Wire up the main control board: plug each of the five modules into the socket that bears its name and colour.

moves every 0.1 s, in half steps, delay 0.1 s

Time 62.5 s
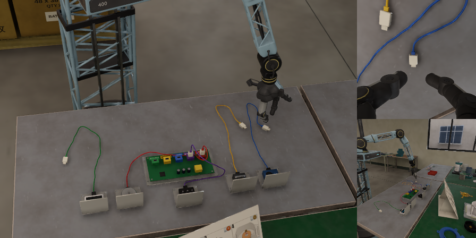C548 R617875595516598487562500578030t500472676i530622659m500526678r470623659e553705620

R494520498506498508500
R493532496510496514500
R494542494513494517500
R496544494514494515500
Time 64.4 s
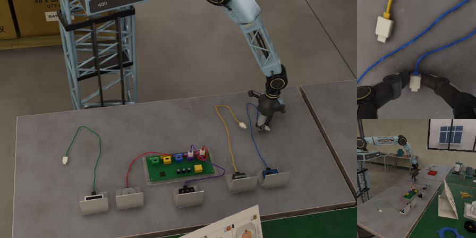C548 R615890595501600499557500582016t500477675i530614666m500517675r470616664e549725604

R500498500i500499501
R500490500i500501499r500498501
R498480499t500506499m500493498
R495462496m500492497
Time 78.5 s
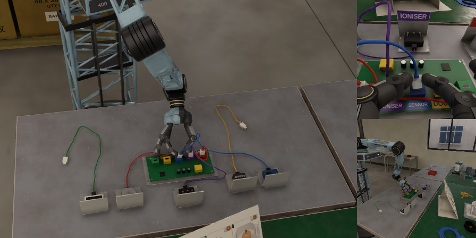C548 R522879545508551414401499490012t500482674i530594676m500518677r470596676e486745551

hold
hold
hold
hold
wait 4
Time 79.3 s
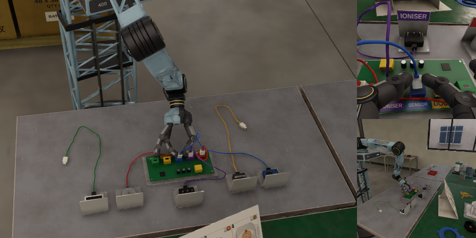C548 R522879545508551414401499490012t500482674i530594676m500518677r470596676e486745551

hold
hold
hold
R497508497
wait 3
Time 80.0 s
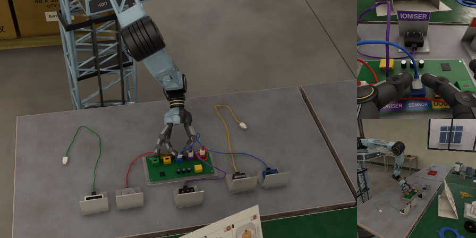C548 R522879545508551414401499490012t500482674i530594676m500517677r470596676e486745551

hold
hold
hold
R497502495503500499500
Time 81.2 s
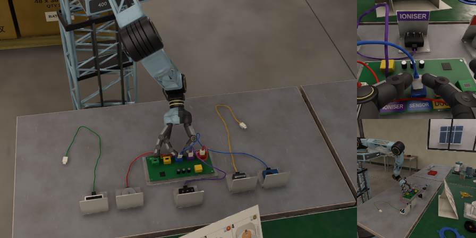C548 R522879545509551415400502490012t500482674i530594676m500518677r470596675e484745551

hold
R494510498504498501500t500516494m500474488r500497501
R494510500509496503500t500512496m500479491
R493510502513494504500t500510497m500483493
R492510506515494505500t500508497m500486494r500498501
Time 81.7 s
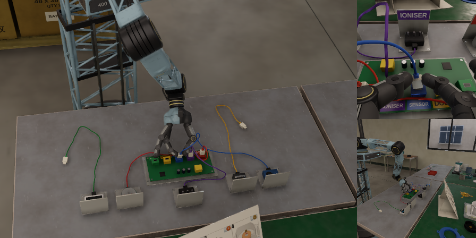C548 R522879545510553416401502489013t500481674i530594676m500518677r470596675e483744550

R490510505515494505500t500508498m500488496
R492508504514494502500t500507498m500489496
R495510503510496501500t500506499m500490497
Rm500491497
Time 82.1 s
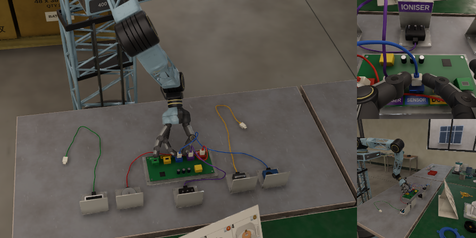C548 R521880546512561422401501486014t500480675i530594676m500518677r470594676e480738549

Rt500506498
hold
Rm500492497
hold
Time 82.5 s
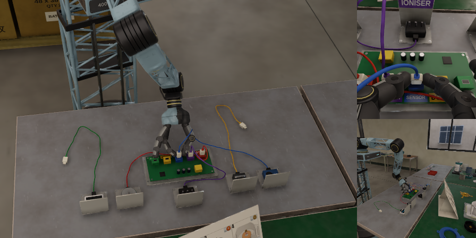C548 R521880546512563423401501485014t500480675i530594676m500518677r470594676e480738549

Rt500505498
Rm500492498
hold
hold
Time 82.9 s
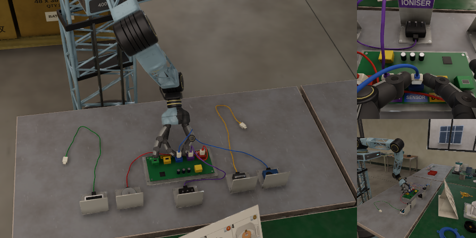C548 R521881546512563423401501485014t500480675i530594676m500518677r470594676e480738549

hold
hold
R500502500503498503500t500507498i500503499m500488496r500503499
R500502500505498504500t500514495i500506498m500478491r500506497
R501504498t500522490i500505498m500467483r500505498
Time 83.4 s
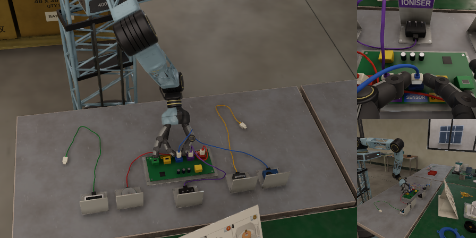C548 R521880546512563423401500484014t500480675i530594676m500518677r470595676e480737549

R500508500504500501500i500501500m500467483r500501500
R500512500t500522490i500497501m500467483r500498501
R500516500r500496502
R498518499501498503500i500497501
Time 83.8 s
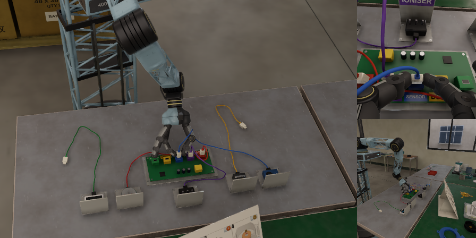C548 R521881546511565425401499484012t500482675i530598675m500517677r470598675e480736549

R498520499
hold
hold
hold
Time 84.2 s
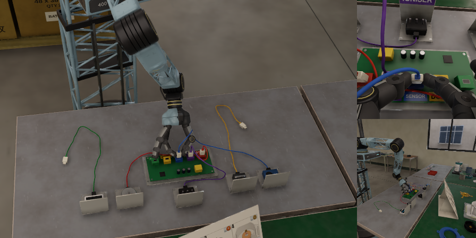C548 R521882546511565425401498484012t500482675i530596676m500517677r470596676e480737549

hold
R499508502
R499502502
R499498502
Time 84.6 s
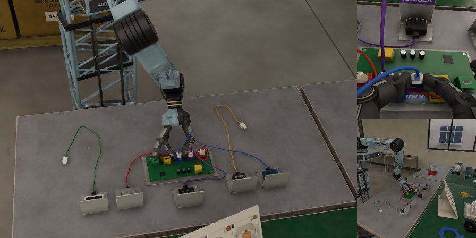C548 R521882546511565425401498484012t500482675i530595676m500517677r470595676e480737549

R499496502
R499496502
hold
hold
R499504502
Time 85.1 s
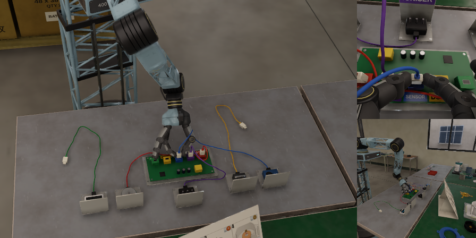C548 R521882546511565425401498484012t500481675i530595676m500517677r470595676e480736549

R499510502
R499510502
R499512502
R497508501t500516494i500507497m500475489r500507496
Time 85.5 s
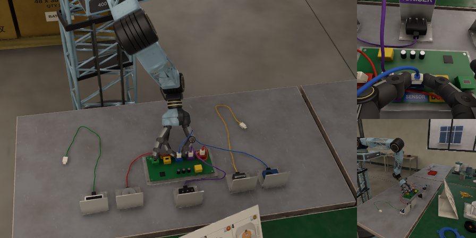C548 R521882546511565425401498484012t500481675i530595676m500517677r470595676e480737549

R497504501t500504498i500517491m500491497r500517491
Rt500495501i500522487m500504501r500522486
Rt500494501m500506501r500520486
R500504500t500494501i500515489m500506501r500513490
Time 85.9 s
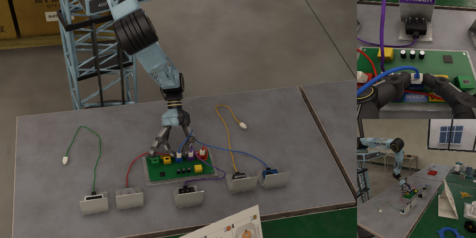C548 R521882546511565425401498484016t500479675i530613666m500519677r470613667e480737549

Rt500494501r500510492
Rm500501500r500505496
R503500499t500493501m500501500
R503496503t500491501i500501499m500502500
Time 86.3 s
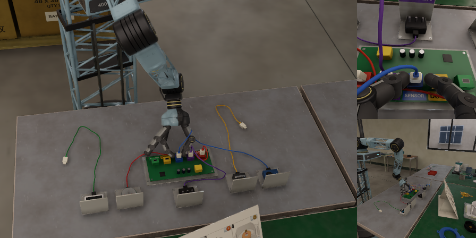C548 R520882546511565425401498483023t500477675i530624658m500523678r470624657e480737549

R501490509t500490501i500501499
R500482519t500490501m500502500
R495474528
R491470535t500494501e509480503
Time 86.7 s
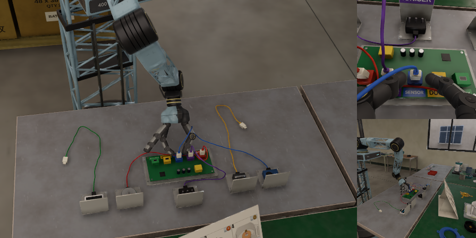C548 R520880549511565425401498483031t500470676i530625657m500525678r470624657e480736549

R485466539t500499501
R484466543t500504500
R484466543
R487468546t500505499
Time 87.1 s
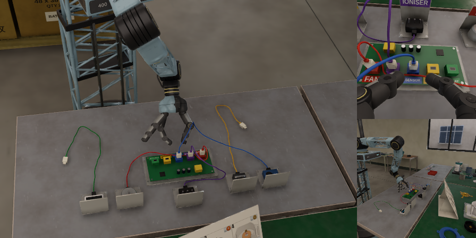C548 R517873557511566425401498483034t500468676i530625657m500526678r470624657e481732549

R493468548
R499472548
R503474547502500501500t500501500
R512476548504490506500
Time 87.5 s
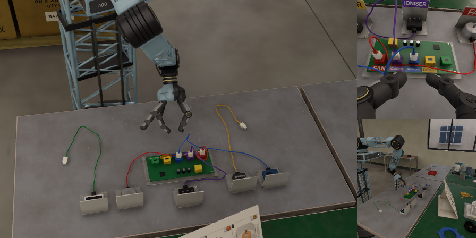C548 R516867566512566425401498483030t500472676i530625657m500526678r470624657e483730550

R518476546506478513500
R525480544508464521500
R531484540510452528500
R536486537510442533500
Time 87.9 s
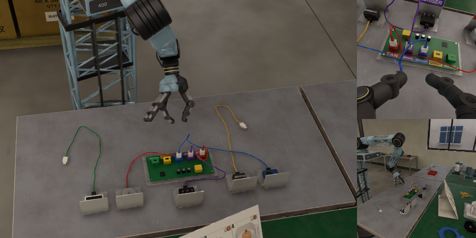C548 R520862576517570431407489465030t500472676i530625657m500526678r470624657e490724553

R540488532508438534500
R544490531506438534500
R548492528506438534500
R549494525504436533500
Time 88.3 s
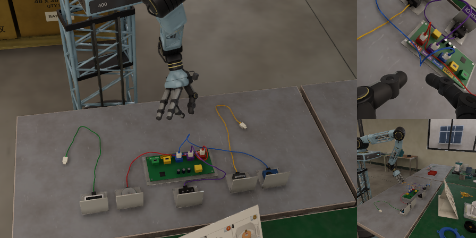C548 R529860584527579444436472429030t500472676i530625657m500526678r470624657e501709561

R549496523501436530500
R550498521499436529500
R553500519497436528500
R553500518495434528500
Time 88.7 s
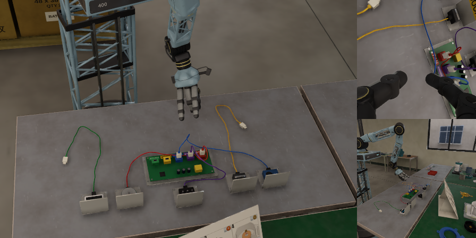C548 R539860589532585457482462410030t500472676i530625657m500526678r470624657e512695573

R553502518493434527500
R556504514492434525500
R556504514490436524500
R554506514486436523500
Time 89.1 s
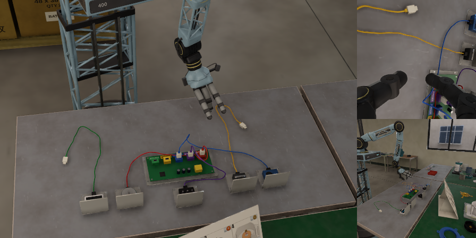C548 R550861592534589468532458415030t500472676i530625657m500526678r470624657e523687586

R554506514485434520500
R555508512483434520500
R556510510481436519500
R556512510479436518500
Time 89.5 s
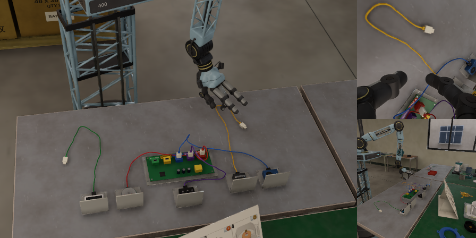C548 R562863595534590474572457446030t500472676i530625657m500526678r470624657e535685601

R556512510477436518500
R556512508477436520500
R556514508474438521500
R556516508473440523500
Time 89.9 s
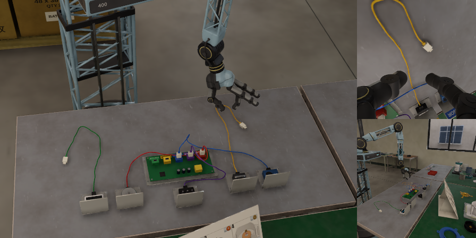C548 R573866597533591475593464492030t500472676i530625657m500526678r470624657e546687618

R555518506475440525500
R554520503478440529500
R552524500483442532500
R546526496493450534500
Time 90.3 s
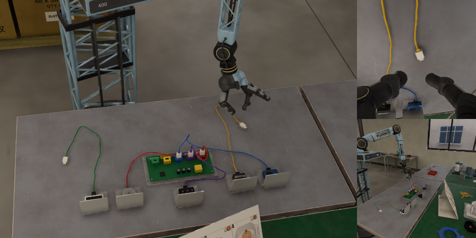C548 R584870598528592474591484538030t500472676i530625657m500526678r470624657e555692639

R539524492502462532500
R521520488508476526500
R511512491511490516500
R504504495508498507500
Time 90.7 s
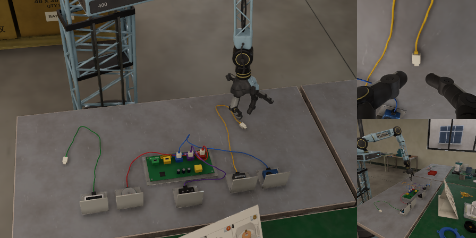C548 R590875597515597479581500558030t500472676i530625657m500526678r470624657e557697638

hold
R499500502503500499500
hold
hold
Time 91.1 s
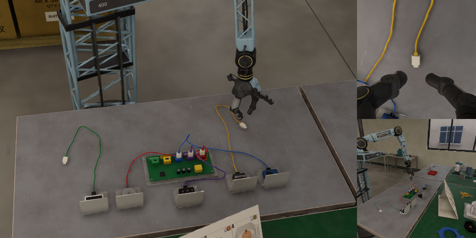C548 R591875597512598483580500559030t500472676i530625657m500526678r470624657e555697632

hold
hold
R498510499503500503500
R498520499506498506500
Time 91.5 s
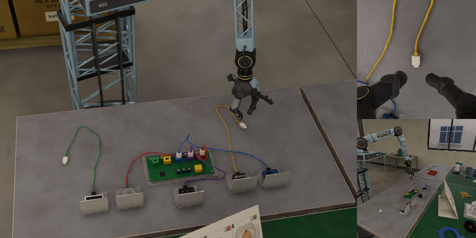C548 R591875597512598483580500559030t500472676i530625657m500526678r470624657e555697631

R498534499511494510500
R498542499517492512500
R497544497519492513500
R499542496516494509500
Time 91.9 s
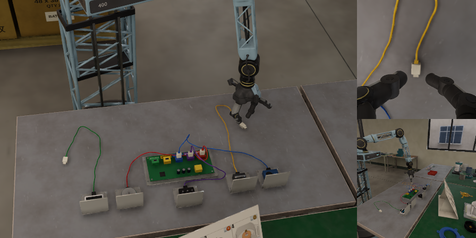C548 R591883597505600492578501563030t500472676i530625657m500526678r470624657e553703621

R501536498511498506500
R500532500
R499522502502498501500
R498512499
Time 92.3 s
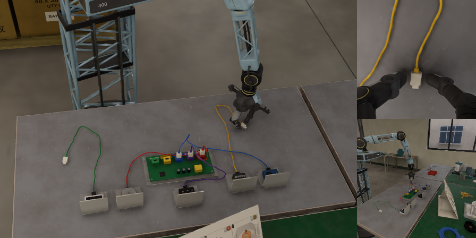C548 R591890597501600499577500564030t500472676i530625657m500526678r470624657e550712610

R498506499500500500500
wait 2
R498504499
R498502499t500503499i500498501m500496499r500499501
Rt500506499i500494505m500492498r500493506
Rt500508498i500493506m500488497
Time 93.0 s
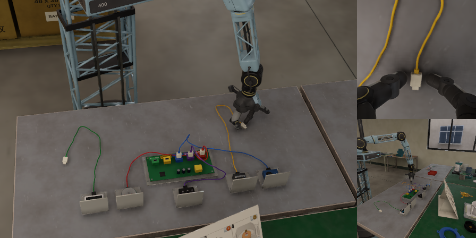C548 R591890597501600499576500565030t500472676i530624657m500525678r470624657e550713610

R500500500i500492506r500492506
Rt500507498i500492506m500493498r500492506
Rt500506499i500492506m500494499r500492506
R500498500i500492505r500492505
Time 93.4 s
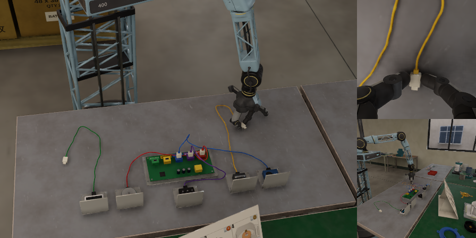C548 R591890597501600499576500564016t500478675i530615664m500517676r470616664e550713610

R500490500i500492505m500493498r500492505
R498478499t500506499i500492505m500492498r500492505
R496460499i500492505m500492497r500492505
R492442497i500492505r500492505
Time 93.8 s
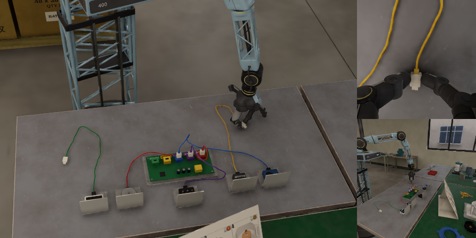C548 R591889597501600499577500564015t500479675i530606670m500517676r470606670e550711610

R481422494497498495500t500507498i500492504m500491497
R470410488494496492500
R453408482491494489500
R440414476490492486500i500497501
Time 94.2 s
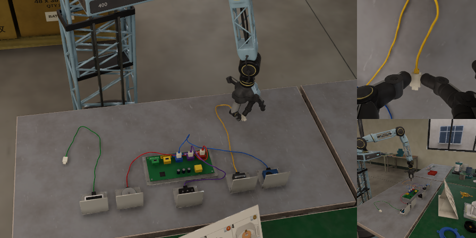C548 R588876596504600497576499565014t500479675i530598675m500517676r470599675e546696611

R429424472487492483500
R419434465487494483500
R411448462487494483500
R407458457486494485500
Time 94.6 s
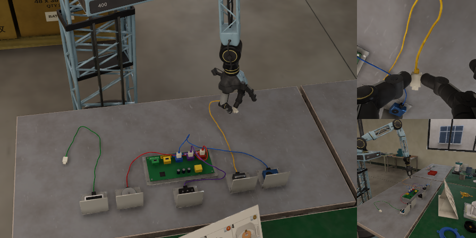C548 R574858590517598489572496570014t500479675i530594676m500517677r470598675e539678615

R403470455487492487500
R403478455489492488500e476486471
R402488451490494491500e473496455
R399496448492494493500
